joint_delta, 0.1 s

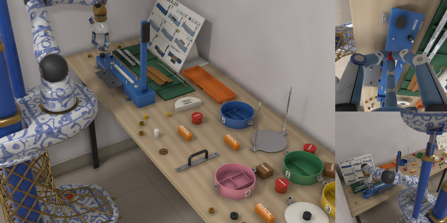R joints -87 57 -70 94 55 71 25, 420 340 131, 0 -2 -100, 94 -34 1, 8, tips 0 -14 146, 10 5 145, -10 6 145. Torso joints 530. Base. Camera -400 -1642 1245, 42 70 -58, 86 -52 0

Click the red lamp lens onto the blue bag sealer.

R516534532485533474505492t500507496i492494495m508495495 B500500500
